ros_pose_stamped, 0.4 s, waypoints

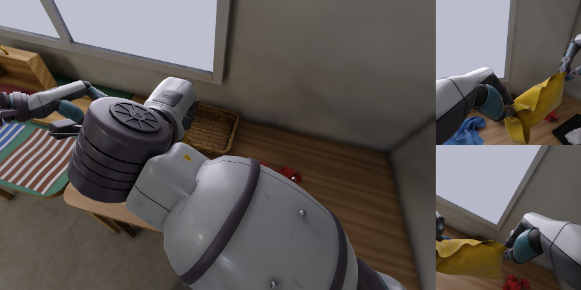R 687 6 422, 33 12 -94, 93 12 34, 0, tips 19 49 154, 30 64 155, 5 59 153. L 662 206 336, 28 -64 -72, -95 -9 -29, 0, tips 21 -44 154, 30 -62 155, 6 -64 154. Base. Camera 441 -191 777, 54 22 -81, 46 -88 7
right_pose: {position: {x: 0.6874, y: 0.0060, z: 0.4215}, orientation: {x: 0.644, y: 0.744, z: 0.156, w: 0.085}}
right_gripper: {position: 0.0000}
right_thumb: {thumb_x: 0.0191, thumb_y: 0.0491, thumb_z: 0.1537}
right_index: {index_x: 0.0305, index_y: 0.0639, index_z: 0.1554}
right_middle: {middle_x: 0.0053, middle_y: 0.0585, middle_z: 0.1535}
left_pose: {position: {x: 0.6618, y: 0.2061, z: 0.3360}, orientation: {x: 0.648, y: -0.663, z: 0.351, w: 0.134}}
left_gripper: {position: 0.0000}
left_thumb: {thumb_x: 0.0206, thumb_y: -0.0443, thumb_z: 0.1538}
left_index: {index_x: 0.0298, index_y: -0.0621, index_z: 0.1547}
left_middle: {middle_x: 0.0059, middle_y: -0.0638, middle_z: 0.1539}
base: {forward: 0.0000, left: 0.0000, turn_left: 0.000}

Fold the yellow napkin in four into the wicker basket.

right_pose: {position: {x: 0.6879, y: 0.0056, z: 0.4212}, orientation: {x: 0.644, y: 0.744, z: 0.156, w: 0.085}}
right_thumb: {thumb_x: 0.0226, thumb_y: 0.0655, thumb_z: 0.1483}
right_index: {index_x: 0.0292, index_y: 0.0508, index_z: 0.1505}
right_middle: {middle_x: 0.0058, middle_y: 0.0557, middle_z: 0.1519}
left_pose: {position: {x: 0.6612, y: 0.1822, z: 0.2956}, orientation: {x: 0.666, y: -0.598, z: 0.392, w: 0.214}}
left_thumb: {thumb_x: 0.0225, thumb_y: -0.0619, thumb_z: 0.1481}
left_index: {index_x: 0.0291, index_y: -0.0522, index_z: 0.1509}
left_middle: {middle_x: 0.0066, middle_y: -0.0604, middle_z: 0.1526}
base: {forward: 0.0002, left: 0.0001, turn_left: 0.000}
